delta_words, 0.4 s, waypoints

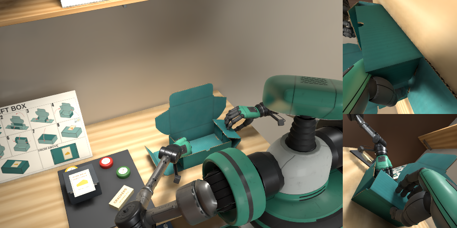R 229 974 1139, -69 70 -15, -65 -70 -29, 30, tips 15 24 124, 21 70 125, 4 69 126, -13 70 121, -28 72 109. L -17 1032 1063, -36 63 68, -91 -9 -41, 0, tips 12 -38 123, 21 -52 125, 5 -50 124, -12 -49 120, -28 -50 109. Base. Camera 1912, -2 61 79, 100 4 0

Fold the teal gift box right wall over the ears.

R left 39 up 3 near 11 tipaway 2 cw 1 close 2t500502500i500500500m500500500r500500500l500500500 L left 3 down 16 near 1 tipaway 0t506476490i499513494m500506497r500501500l500500500 B500500500
